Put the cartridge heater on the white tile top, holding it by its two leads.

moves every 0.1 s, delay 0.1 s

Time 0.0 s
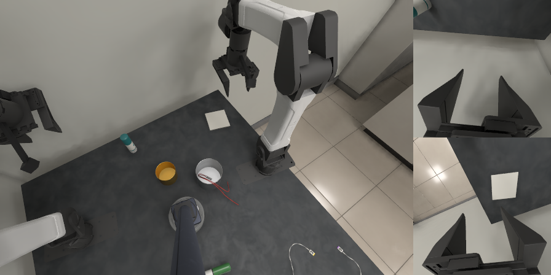C560 R528631369499600499407499464075 L390617318484587546406502465075

hold
R498500497501500501500
R494501492502500502500
R489500482504499503500
R483499471506497505500
R480498463508496506500
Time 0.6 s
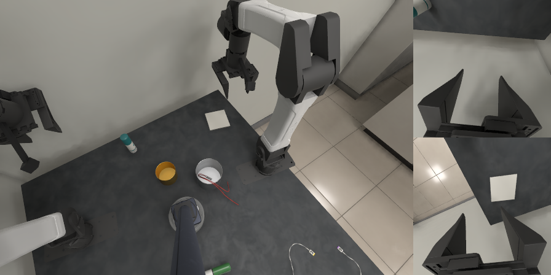C560 R526632366498600500407499464075 L390617318484587546406502465075

R481499458509496505500
R482500454509496505500
R483500453509497506500
R486500451509497506500
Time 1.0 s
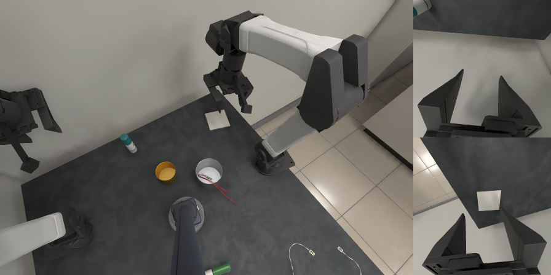C560 R519631349491599511409497458075 L390617318484587546406502465075

R490501451509496505500
R493503450509496504500
R496505450509496504495
R499505451508496504500
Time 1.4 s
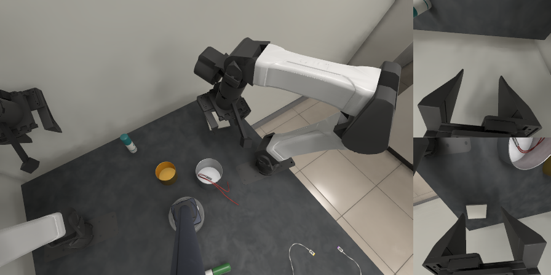C560 R513631329483596521412495452075 L390617318484587546406502465075

R501505453508496504490
R501504454508497503500
R502503453509497503491
R503503455509496503500
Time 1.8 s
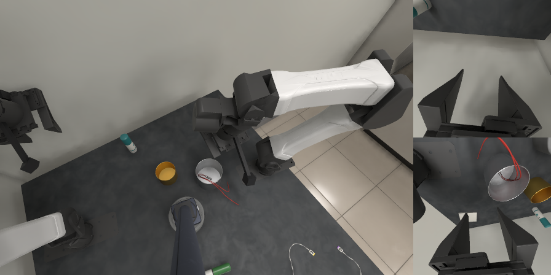C560 R511631309474592529415492447061 L390617318484587546406502465075

R502502461508496503497
R500500470505497503500
R500500478504499503500
R500499488
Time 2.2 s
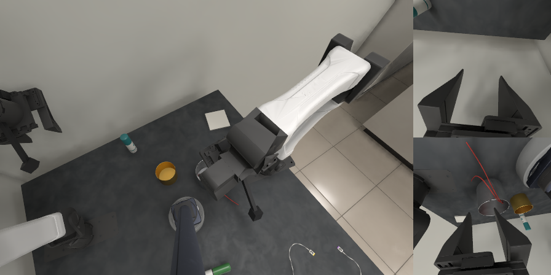C560 R512633293469588535418494442049 L390617318484587546406502465075

R500499495502500501500
hold
hold
R499498500
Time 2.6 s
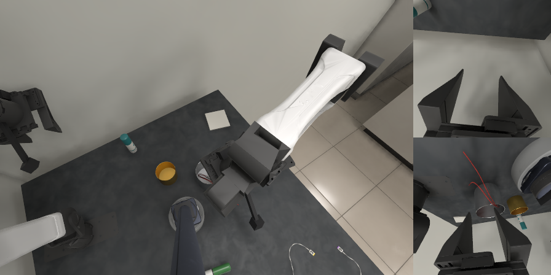C560 R512634290467587537419494442049 L390617318484587546406502465075

R497502497499500503500
R495506494498500506500
R494511492497500507500
R495514493498500507500
R494517496
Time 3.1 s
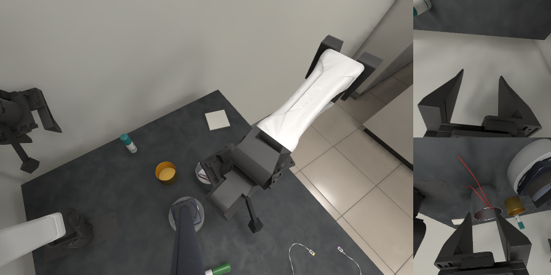C560 R510636287463586534419488442049 L390617318484587546406502465075

R494519499501500502500
R495516500
R497512501
hold
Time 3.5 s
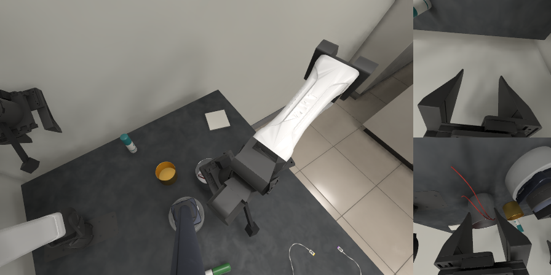C560 R509642286460585534420485442049 L390617318484587546406502465075

hold
R498503502
R498503502501500500460
R499503502501500500460
R499503502501500500460
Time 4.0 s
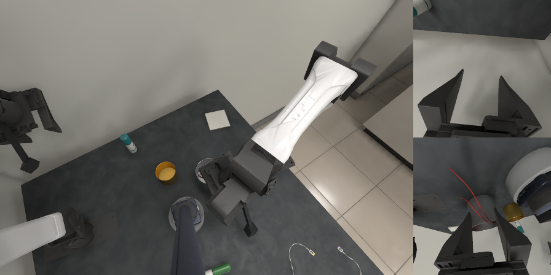C560 R508643286460585534420485442049 L390617318484587546406502465075

hold
hold
hold
R499503502501500500460
R499503502501500500478
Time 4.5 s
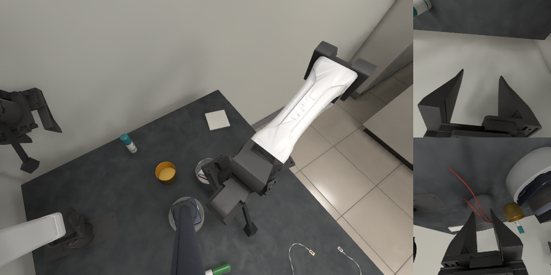C560 R508643286460585534420485442022 L390617318484587546406502465075

hold
hold
hold
hold
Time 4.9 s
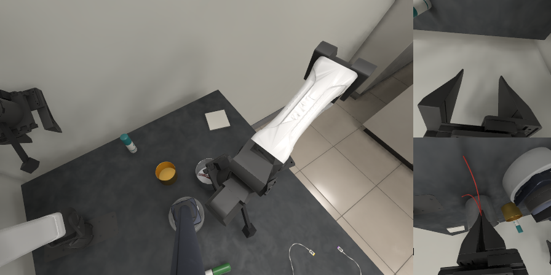C560 R507643285459585533420483443000 L390617318484587546406502465075

hold
hold
hold
hold
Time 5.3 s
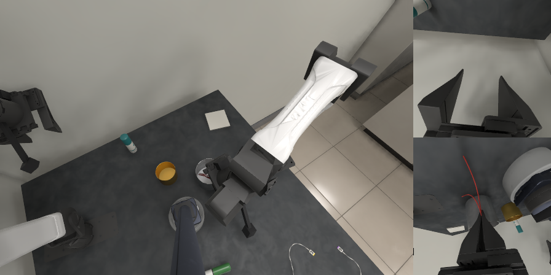C560 R507643285459585533420483443000 L390617318484587546406502465075

R502497502500500499500
R500488500497501500500
R500478502494502502500
R500467505491503504500
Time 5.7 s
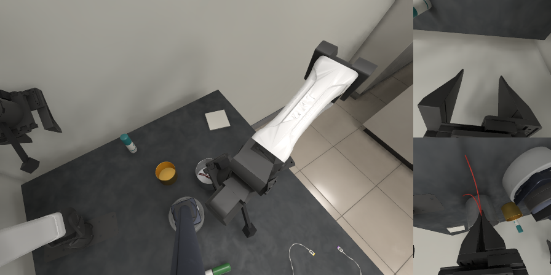C560 R507642286459585533419483443000 L390617318484587546406502465075

R501459510488503505500
R502454514487504505500
R503451514486504505500
R503450511486504505500
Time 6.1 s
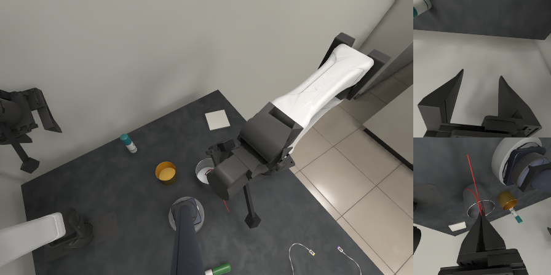C560 R507628289455586523418470451000 L390617318484587546406502465075

R504452507486504505500
R504456504487504505500
R504466502490503504500
R503477501493502502500
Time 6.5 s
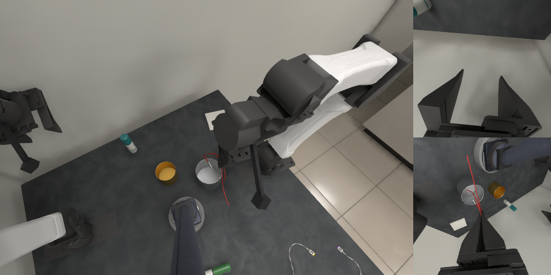C560 R507610292449586510418456463000 L390617318484587546406502465075

R503488501
hold
hold
hold
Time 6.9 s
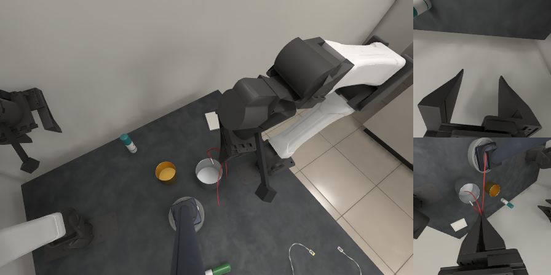C560 R507605292448585506418452467000 L390617318484587546406502465075

hold
hold
hold
hold
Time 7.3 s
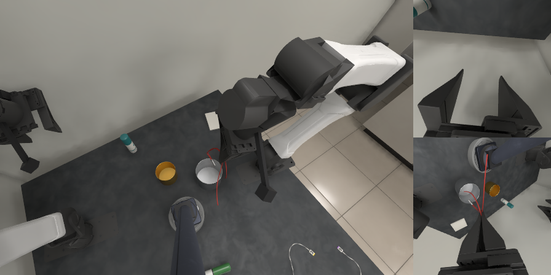C560 R507605292448585506418452468000 L390617318484587546406502465075

hold
hold
hold
hold
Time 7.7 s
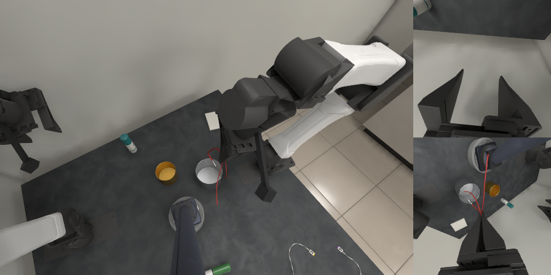C560 R507605292448585506418452468000 L390617318484587546406502465075

hold
hold
R501497503499500500500
R499496507499501499500
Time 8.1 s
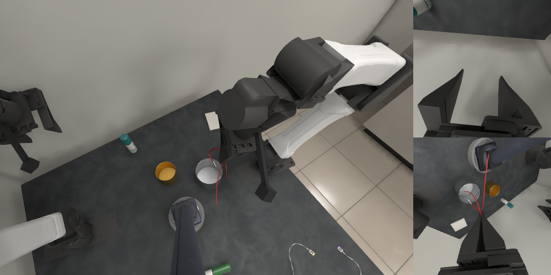C560 R507605292448585506418452468000 L390617318484587546406502465075

R497497512499503498500
R494498517498504497500
R494498524498506496500
R493497529498508495500
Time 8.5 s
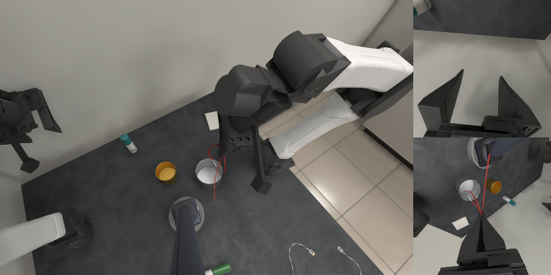C560 R506605297451587508415455471000 L390617318484587546406502465075

R492497536497510494500
R492499543496512493500
R495500547496513493500
R498501549496514493500
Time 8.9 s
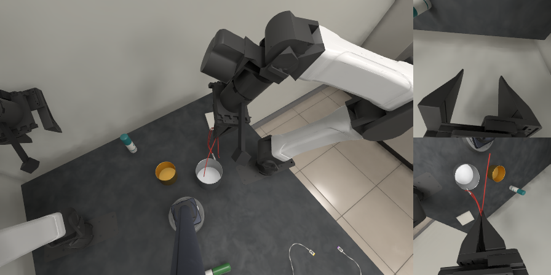C560 R503605311459591511409461485000 L390617318484587546406502465075

R501505549496514492500
R504509547496514491500
R506512545496514491500
R506513543496514491500
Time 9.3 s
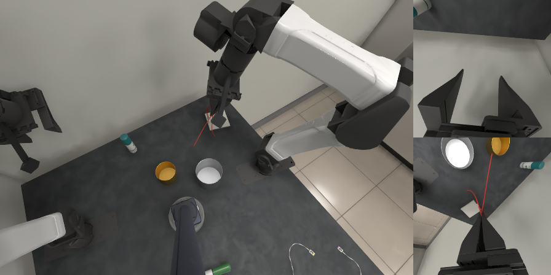C560 R503608331471595513405471505000 L390617318484587546406502465075

R506513539496512491500
R506513535497510492500
R506512527498508493500
R505511522498507495500
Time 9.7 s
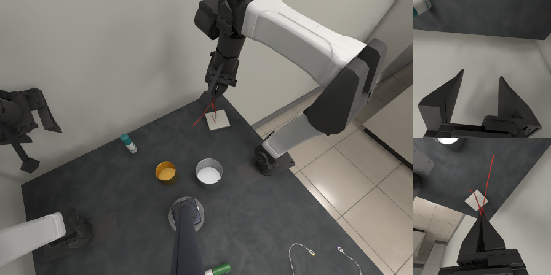C560 R505613346485598512404483522000 L390617318484587546406502465075

R502508517499505496500
R501506514
R499502510501501499500
R499500507501501500500
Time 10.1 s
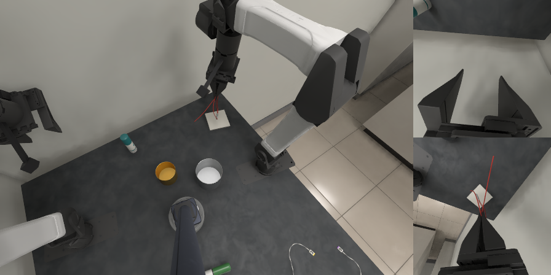C560 R507617351492599509405490529000 L390617318484587546406502465075

hold
R499500505
hold
hold
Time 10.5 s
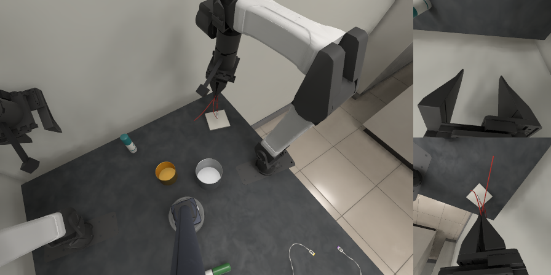C560 R507617352492599509405490529000 L390617318484587546406502465075

hold
hold
hold
hold
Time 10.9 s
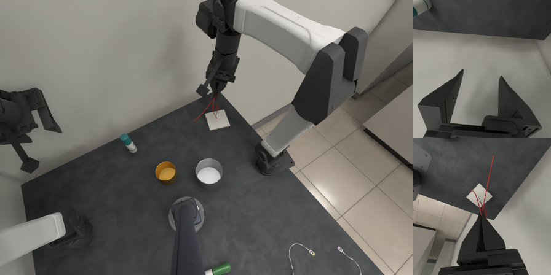C560 R507617352492599509405490529000 L390617318484587546406502465075

hold
hold
hold
hold
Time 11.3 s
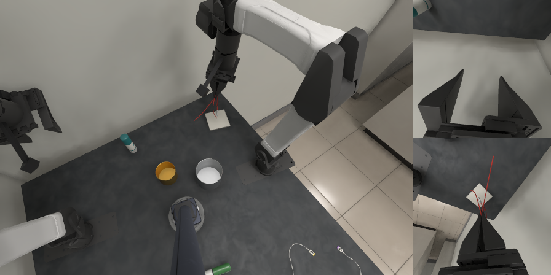C560 R507617352492599509405490529000 L390617318484587546406502465075

hold
hold
hold
R500504504
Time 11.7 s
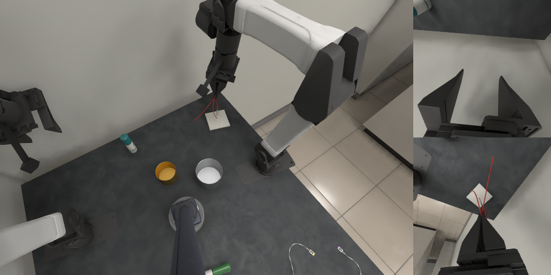C560 R507617352492599509405490529000 L390617318484587546406502465075

R501508503500500499500
R502512504
R503514506
R503518508
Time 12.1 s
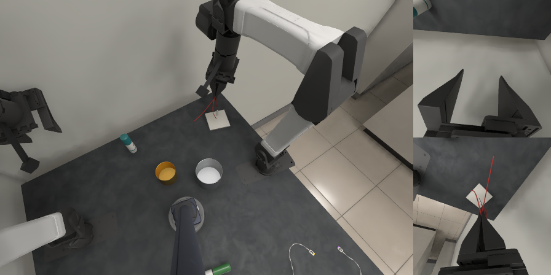C560 R507619352492599509405490529000 L390617318484587546406502465075

R502521507
R501523504500500500500
R500523501
R499523498501500500500
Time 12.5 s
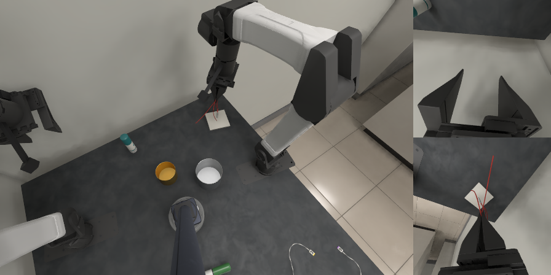C560 R508626354492599509405490529000 L390617318484587546406502465075

R498522495
R498523492
R497522489
R497521487
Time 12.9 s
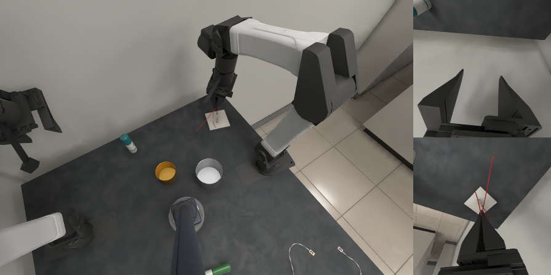C560 R507635352493599509405491529000 L390617318484587546406502465075

R497521486
R497522487
R497521488502501501500
R497519489
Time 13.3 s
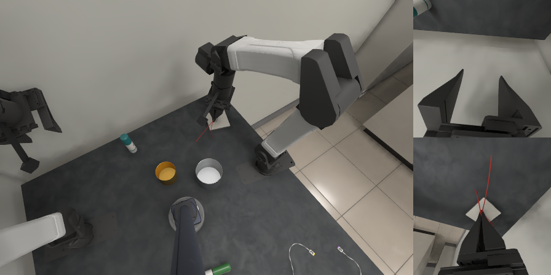C560 R506643346493599509405490529000 L390617318484587546406502465075

R497515491501500501500
R497511494501500501500
R498508497
R499505498
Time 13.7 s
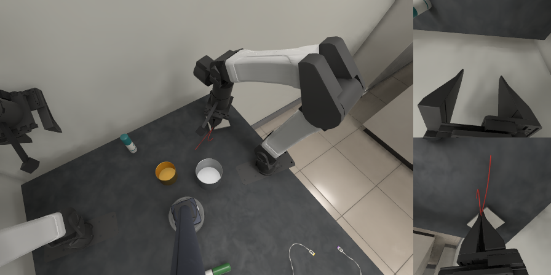C560 R505649342492599509405489529000 L390617318484587546406502465075

R499502499
hold
hold
hold
